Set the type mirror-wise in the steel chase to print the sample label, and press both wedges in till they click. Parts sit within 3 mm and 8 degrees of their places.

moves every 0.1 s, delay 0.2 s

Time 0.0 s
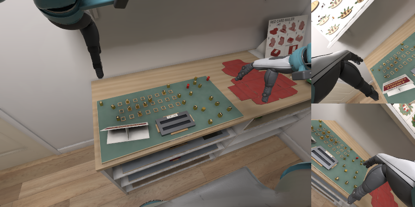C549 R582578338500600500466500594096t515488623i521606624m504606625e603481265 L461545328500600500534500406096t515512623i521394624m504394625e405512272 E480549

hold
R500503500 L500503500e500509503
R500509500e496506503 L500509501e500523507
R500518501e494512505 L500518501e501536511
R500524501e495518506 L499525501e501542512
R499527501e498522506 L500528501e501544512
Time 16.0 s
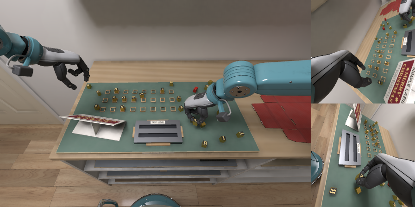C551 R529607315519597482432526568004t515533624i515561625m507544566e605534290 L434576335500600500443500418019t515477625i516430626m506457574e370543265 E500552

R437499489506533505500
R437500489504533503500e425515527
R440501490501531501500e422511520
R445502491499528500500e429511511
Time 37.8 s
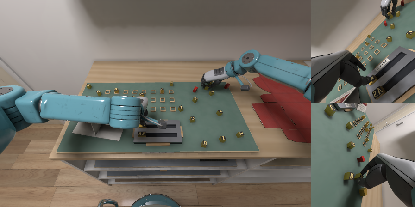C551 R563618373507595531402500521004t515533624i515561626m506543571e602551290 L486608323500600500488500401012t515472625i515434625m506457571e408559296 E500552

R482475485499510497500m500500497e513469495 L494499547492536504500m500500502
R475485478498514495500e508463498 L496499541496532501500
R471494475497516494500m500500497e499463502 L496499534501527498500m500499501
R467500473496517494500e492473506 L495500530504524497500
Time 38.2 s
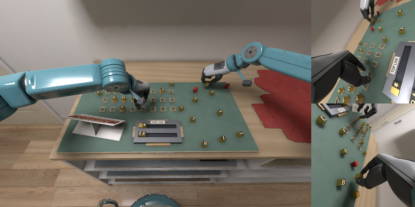C551 R559607369513595529405504530004t515533624i515561626m507544568e606539289 L483607341492599490442488420011t515472625i515434625m506457574e406551298 E500552

R464500471495520493500e486487510 L495501529505524495500
R463501469495522492500m500501498e482496513 L495504528504524494500
R460499469496524492500e474496517 L496507524504520495500
R456499466495526494500e464495521 L497512514503512497500
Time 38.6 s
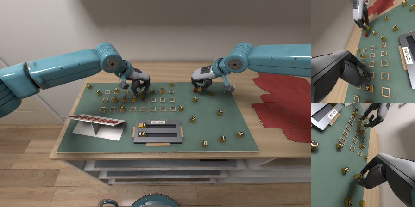C551 R545607356529594518417516553004t515533624i515561626m507544566e601532293 L482608354496600497417495445011t515472625i515435625m506456574e408553298 E500552

R454499462497526497500e459497521 L499512506502506499500
R454499459501524501500 L499508502
R454500458504523503500
R454500458504523504500 L500499500500500500500
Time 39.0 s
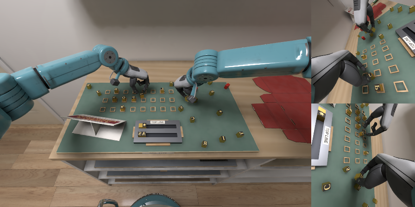C551 R527607341539592501442524578004t515533624i515561626m507545564e586531300 L481612360500600500409500459012t515472625i515435625m506456574e412556299 E500552

R454500459503524503500e447508513
R454500460501524501500e440508509
R456501461499524500500e441511505
R460502464498522500500
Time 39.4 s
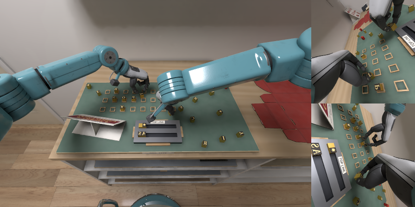C551 R508606323535594494470517594004t515533624i515561626m507545564e565534306 L481611360500600500409500459012t515472625i515435625m506456574e411556299 E500552

R469505472498517500500e459521497
R482507485499510500500e477521496
R493509493e490517497
R499505498500501500500
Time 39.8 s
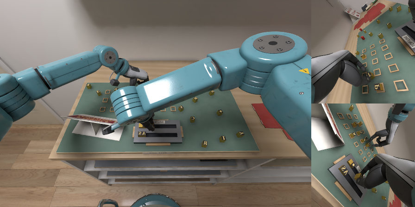C551 R492608309532593483498519598004t515533624i515561626m507545564e548542305 L481611360500600500409500459012t515472625i515435625m506456574e412556299 E500552

hold
hold
R500500500500500500500
R500504500501500500500
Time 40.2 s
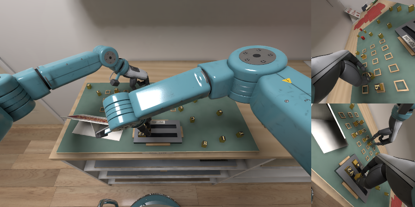C551 R491610308531593482500519598004t515533624i515561626m507545564e547544305 L481612360500600500409500459012t515472625i515435625m506456574e411556299 E500552

R499510500504499500500e499514498
R498513499504499500500e499521497
R498511499e500519497
R498507501501500500500e501513498 L500500500
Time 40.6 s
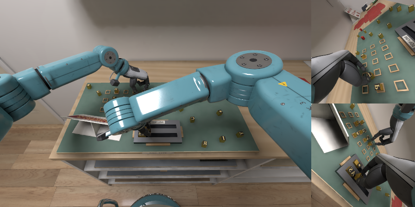C551 R491613308532594486499516599004t515533624i515561626m507545564e547549304 L481612360500600500409500459012t515472625i515435625m506456574e411556299 E500552

R499504503e501509498
R500502502502500501500e502510498
R500502499506500501500e501513497
R500503497511500500500e497517495
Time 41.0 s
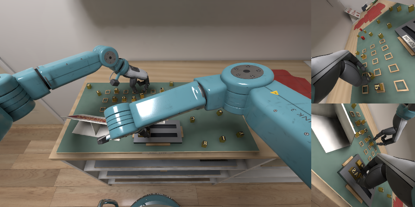C551 R490615309531594487499514599005t515533624i515560626m507545564e547554303 L481612360500600500409500459012t515472625i515435625m506456574e411556299 E500552

R500504495514500500500e495519493
R499504495512500500500e495518493
R499503497507500500500e496513495
R499502499
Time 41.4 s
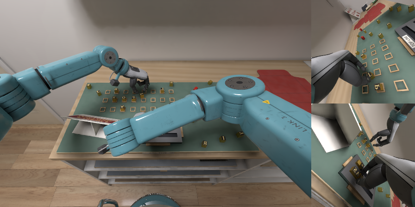C551 R490617308531595503499497600005t515533624i515560626m507545564e545561301 L481612360500600500409500459012t515472625i515435625m506456574e411556299 E500552

R499502500
hold
hold
L500509500
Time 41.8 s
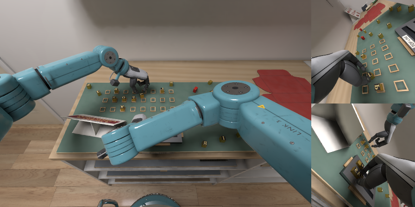C551 R490617308531595505499495600004t514533624i515560626m507545564e545562300 L481612360500600500409500459012t515472625i515435625m506456574e411556299 E500552

L500518501500501500500
L500518500
L500511501
L500505500
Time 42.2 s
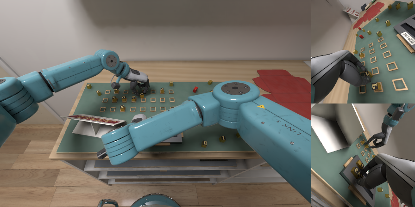C551 R490617307531595505499495600004t514533624i515560626m507545564e545562300 L481617360500600500408500460012t515472625i515435625m506456574e413559298 E500552

hold
hold
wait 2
Rt502505499i501494498e502506498 Lt500496499i500502500
R500502500499500501500t501502500i500498500 Lt500494500i500504501
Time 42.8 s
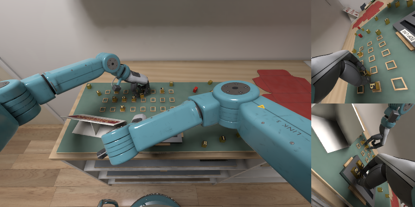C551 R490617308531595505499495600004t514533624i515561626m507545564e545562300 L481618360500600500409500460012t515472625i515435625m506456574e413559298 E500552

Rt500499500i500501500 Li500504500
R500501500500500499500t500498500i500501500 Lt500496500i501506500
R500500500t500497500i500501500 Lt500499499i500503499
R501497500t501497500i500502500 Lt500496498i501506498m500500499
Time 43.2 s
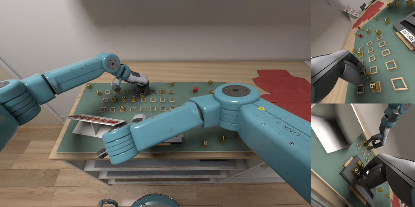C551 R490617308530595505499495600006t513533624i515562626m507545564e545564300 L481618360500600500409500460006t515467625i515437626m506456574e413559298 E500552

R501489500t501494500i500506499m500500502e499485505 Lt501493498i501507498m500500497
R502481502500499500500t501492500i500508499m500498504e501477508 L500498500
R509478508499496503500t501494500m500498505e518480509 L500488500m500500497
R521481518498491505500m500500503 L501477499500501500500m500500497
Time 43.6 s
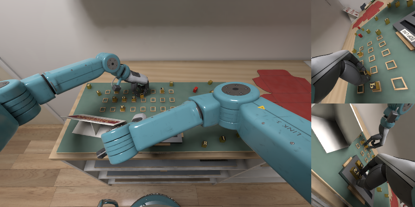C551 R490614308531595505499495600012t514528624i515566626m507544565e545559301 L481618360500600500409500460005t515467624i515439625m507456573e413559298 E500552

R537489531497485508500i500501500m500501506 L503473494499507502500m500500497
R547496540496481511500 L505476487498515505500
R553499544495479512500 L509485477498524507500m500500497e509487507
R553500544495478512500 L511494470499532508500e512491507
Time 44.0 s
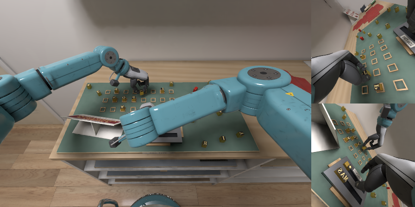C551 R501608317522597506483497598019t515523624i515571625m507544572e572552303 L481609358498600500406498466004t515467624i515439626m507456569e413554300 E500552

R549501541494480510500 L510500466499536507500e513496505
R542504536494483509500 L510500465500537506500m500500497
R527508525497489507500 L510500465500537504500
R514512513499494504500 L510501465500537503500
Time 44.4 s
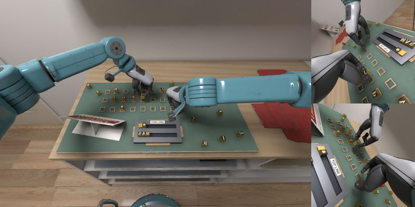C551 R521608335505600502455501589019t515523624i515571625m507544574e602546291 L485607346488599502401487511004t515467624i515439626m507456567e417552302 E500552

R504510504 L509500465500537501500
L508500465500537500500e511499503
L509500465499536500500
L509500465499536501500
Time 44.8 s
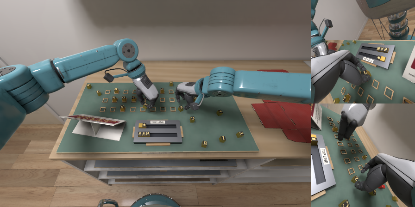C551 R527612339500600500448500585019t515523624i515571625m507544574e605548289 L489607331488599511422484561004t515467624i515439626m507456564e422552303 E500552

L509500465500537501500
L508500466501536501500
R500500500 L508502469502533500500e515497503
L507503473502529500500e513498502
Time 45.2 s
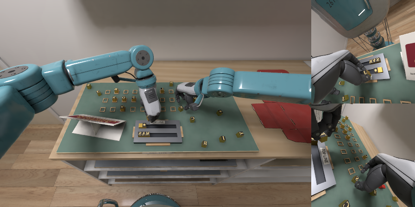C551 R526612339500600500448500585019t515523624i515571625m507544574e604548289 L493607317494599516465483592004t515467624i515439626m507456564e428553304 E500552

L504506482501519501500
L502509491500509500500
hold
L500502500
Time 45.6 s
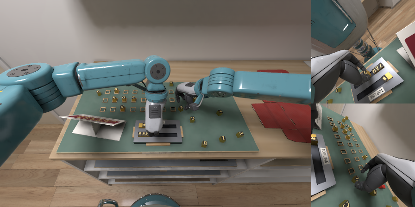C551 R526612340500600500448500585019t515523624i515571625m507544574e604548289 L495609307500598519499481598004t515467624i515439626m507456564e432553304 E500552

hold
hold
L500507500499500501500
L500513501
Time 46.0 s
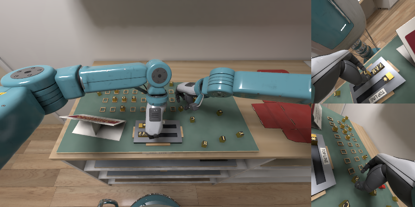C551 R527612340500600500448500585019t515523624i515571625m507544574e604548289 L496610307501598519500481598004t515467624i515439626m507456564e432554304 E500552

L499512500
L499508500
L499505498
L499502498499500500500
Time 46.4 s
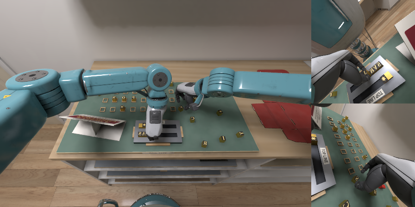C551 R527612340500600500448500585019t515523624i515571625m507544574e604548289 L495614307500598518500482598004t515467624i515439626m507456564e432556303 E500552

L500501500496500500500
L500502503491500500500
L500504504487500500500
L500504505487500499500
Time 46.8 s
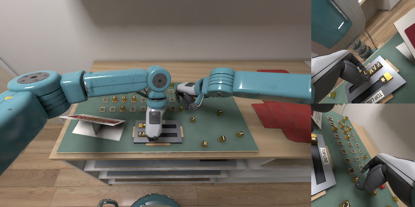C551 R527612340500600500448500585019t515523624i515571625m507544574e605548289 L495615307500599512500488599004t515467624i515439626m507456564e434557303 E500552

L499503503491500499500
L497502501497500500500
hold
hold
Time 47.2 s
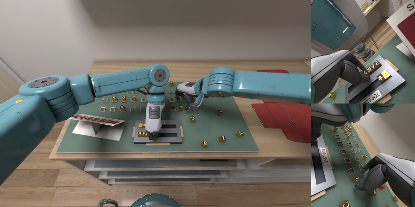C551 R527612340500600500448500585019t515523624i515571625m507544574e604548289 L495617308500600498500502600004t515467624i515439626m507456564e437560302 E500552

hold
hold
hold
hold
hold
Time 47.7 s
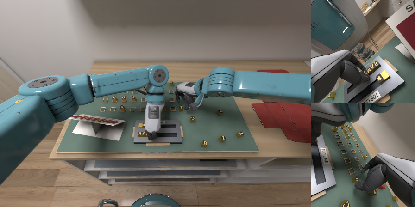C551 R527612340500600500448500585019t515523624i515571625m507544574e604548289 L494617308500600499500501600004t515467624i515439626m507456564e436560302 E500552

R500510501t501504500i500496500 Lt500497499i500503499
R500518501 L500501501500500499500t499500500i500501500
R500517501t500504500i499496500e497506501 Lt500501500i500499500
R500510500t500503500i500496500 L500500500500500500500t500502500i500498500
R500505500t500503500i500496500 L500499500500500501500t501502500i500497500
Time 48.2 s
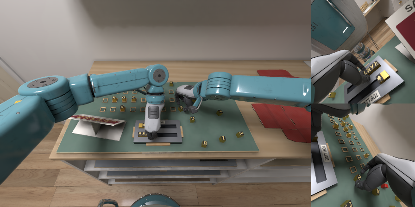C551 R526617340500600500448500585014t515527624i515567625m507544574e604550289 L494617308501600499500501600006t515468624i515438626m507456564e436560302 E500552

R500502500t500503500i500495500 L500496500t501503500i500497500
Rt500503500i500495500 L500488500t500508500i500492500m500501503
Rt500503500i501495500 L499481501500499500500i500494500m500501505
Rt500503500i501495500 L494479505500493500500m500500504e488488503
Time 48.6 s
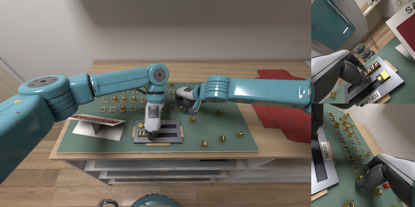C551 R526618340500600500448500585008t515530624i515562625m507544574e603551289 L494614308500600499500501600012t516472624i515434626m507456565e436559303 E500552

R500498500t499500500i500498500 L486481511500485500500m499500506e477489502
R500488500t500504499i500495498m500500499 L477488519500475500500m499500505e465494498
R499477500500499500500t501506498i501494497m500500497 L470496525500467500500e457498493
R497473497498493498500t501508498i501493498 L466500527501463500500
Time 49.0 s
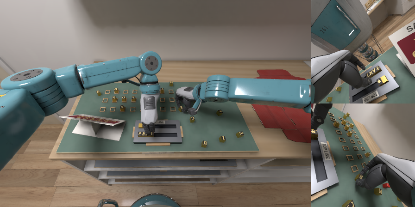C551 R527615340500600500448500585006t515531624i516559625m507544573e604549289 L487607314500600499473501596019t515477624i515430626m506457573e427555303 E500552

R494476494495485496500m500500497 L465501527502462501500m500499501
R489485490492475493500m500500497 L466500528502462502500
R486494487491467490500m500500497 L467500528502463502500
R484499484491463489500m500500497 L467500528503463503500e466493484
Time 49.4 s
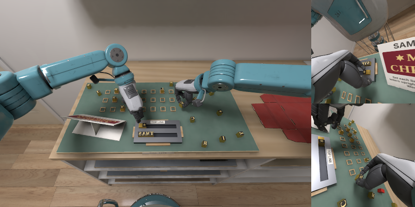C551 R524607337506600494432508573005t515532624i516559626m507544570e602542292 L474607324498600501431498572019t515477624i516429626m506456574e408555298 E500552

R483500483492462488500 L466500528502462504500e470492485
R484500482495462489500m500500497 L466500529502462504500e474492486
R485501481498462492500 L467501529502463505500
R486500482499462498500 L467500528501463506500
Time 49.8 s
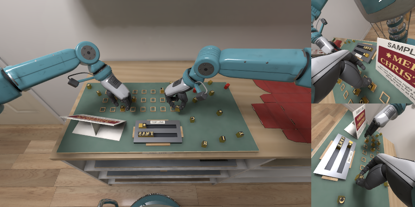C551 R518607330527596493407528526005t515531624i516559626m507544567e591538298 L460607336492600501404492525019t515477624i516429626m506456574e396552291 E500552

R487500482499462503500 L467499528500462507500
R487500482499462505500e491507503 L467500529499462508500
R488500482499462505500e489506504 L467500530498463507500
R488500482498462505500e487508504 L466500530498463505500
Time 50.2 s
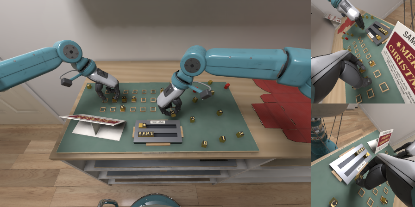C551 R513607323526596507408527473005t515531624i516559626m507544565e586541301 L446607348483598494406482471019t515477624i516429626m506456574e390549288 E500552

R488500483497462505500e482509505 L465500529499462502500
R487499483497462503500e478507506 L465500529502462499500
R487500483498462502500e474505507 L464500528505462496500
R487500483499462501500e472503506 L464500527509462495500
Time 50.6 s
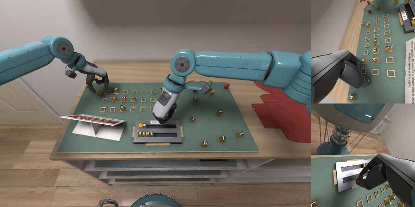C551 R507607316513598515435519427005t515531624i516559626m507544565e578544303 L431607360486598484436479427019t515477624i516429626m506456574e389547288 E500552

R487500483499463500500e471501505 L466500526511463496500
R488501484500466499500e472500504 L469502524511466497500
R490504487501470499500e476500503 L473506520510470498500
R494507492501480500500 L483510513507480499500
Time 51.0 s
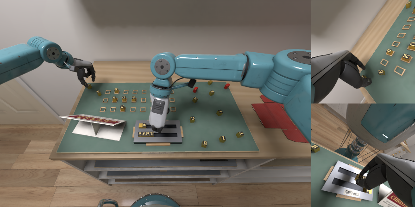C551 R501607309503598518481518403005t515531624i516559626m507544565e567545305 L417607372499600493482493402019t515477624i516429626m506456574e386547285 E500552

R497508496501491500500 L492513506504491500500
R499506499 L498509503501497501500
R500503500500499500500 L500504501
L501501500500500500500
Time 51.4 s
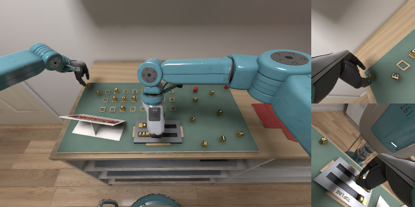C551 R499610307500598519500519402005t515531624i516559626m507544565e562546305 L412611376500600500501500400019t515477624i516429626m506456574e386549285 E500552

hold
R500500499500501500500
R499506499499502501500
R498512500498502501500
R498512500
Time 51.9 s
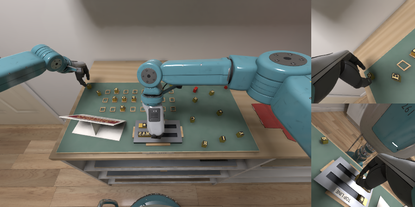C551 R499610306500598519500519402005t515531624i516559626m507544565e562547305 L412611376500600500501500400019t515477624i516429626m506456574e386549285 E500552

R499508499
R499504498
R500502498
R500502500496501500500
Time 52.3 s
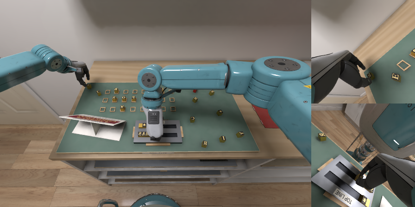C551 R499614306500598517498517402005t515531624i516559626m507544565e562550305 L412611376500600500501500400019t515477624i516429626m506456574e386549285 E500552

R500503503491501500500
R500504504487500500500
R499504505486500500500
R498503503491500500500
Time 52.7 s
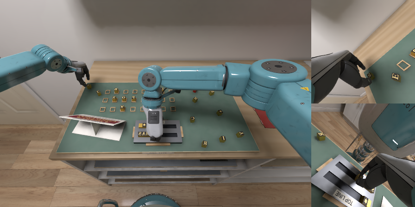C551 R498615306500600509497509400005t515531624i516559626m507544565e560552304 L412611376500600500501500400019t515477624i516429626m506456574e386549285 E500552

R498502501
hold
hold
hold
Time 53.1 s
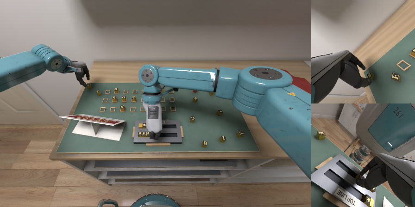C551 R498617307500600498497498400005t515531624i516559626m507544565e556555304 L412611376500600500501500400019t515477624i516429626m506456574e386549285 E500552

Rt501503499i501497499
R499500500500500499500t500499500i500499500
Ri500501500
R500499500500500501500t500499500i500502500
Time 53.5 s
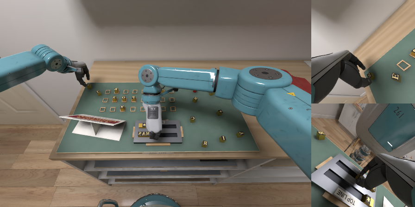C551 R498617307500600498497498400006t516531624i516559626m507544565e556554304 L412611376500600500501500400019t515477624i516429626m506456574e386549285 E500552

R500498500t500498500i500503500
R500496500t500497500i500503500
R500488500t500492500i499509500m500500502
R503481500t500495500m500501504e505487503
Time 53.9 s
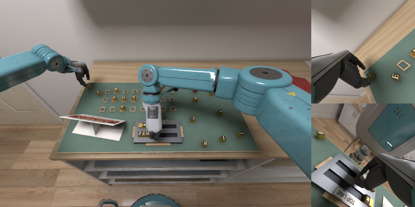C551 R498616307499600498497498400009t516529624i516562626m507544565e557554304 L412611376500600500501500400019t515477624i516429626m506456574e386549285 E500552

R514479500m499500504
R528482498m499500504
R546489497500501500500
R561496496500502499500m500500502e558493491
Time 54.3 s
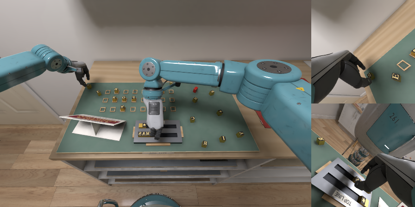C551 R502609307499600499497499400019t515523624i515570626m506544569e564550305 L412612376500600500501500400019t515477624i516429626m506456574e387549285 E500552

R569499495500502499500m500500502e563493484
R569500495500502500500m500500502e561493479
R569501495500501500500m500500502e557494474
R569501496500501499500m500500502e553493470
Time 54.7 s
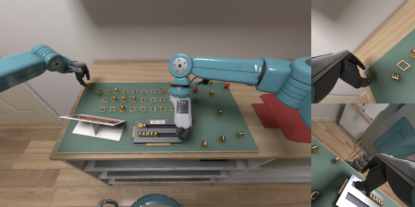C551 R527607305499600500495499400019t515523624i515571626m506544572e589547298 L412612376500600500501500400019t515477624i516429626m506456574e386549285 E500552

R564502496500501499500
R554505496500501499500
R535509498500501499500m500500501
R517513499
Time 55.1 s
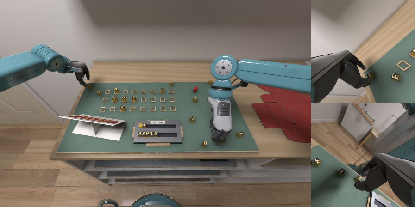C551 R555607303499600500493500400019t515523624i515571626m506544574e609545286 L412611376500600500501500400019t515477624i516429626m506456574e386549285 E500552

R506510500
hold
hold
hold
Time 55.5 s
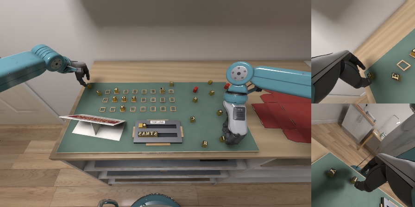C551 R562611303500600500492500400019t515523624i515571626m506544574e611546283 L412612376500600500501500400019t515477624i516429626m506456574e386549285 E500552

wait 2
R499500500
hold
R499500500
hold
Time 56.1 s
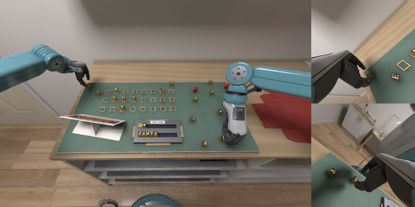C551 R562611303500600500492500400019t515523624i515571626m506544574e611546284 L412611376500600500501500400019t515477624i516429626m506456574e386549285 E500552

hold
R501510501t500502500i500496500
R502518502t500505500i500493500
R502518501
R501511500t500504500i501493499
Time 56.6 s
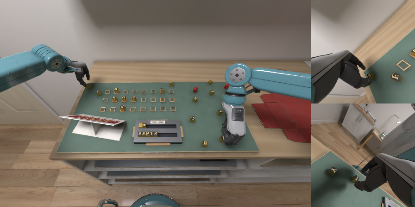C551 R562615303500600500492500400015t516525624i515567626m506544574e610548284 L412612376500600500501500400019t515477624i516429626m506456574e386549285 E500552

R500505500t500504500i501493500
Rt500504500
Rt499504500i500495500
Rt500501500i500497499
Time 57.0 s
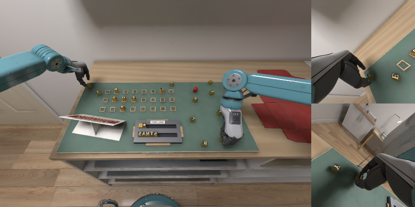C551 R562618303500600500492500400007t516530624i516560626m506544574e610549284 L412611376500600500501500400019t515477624i516429626m506456574e386549285 E500552

Rt500504499i501494498m500500498
R500498500t500506498i501493497m500500497
R500488500t501508498i501492498m500500497
R498477501i501493498m500500497e502488501
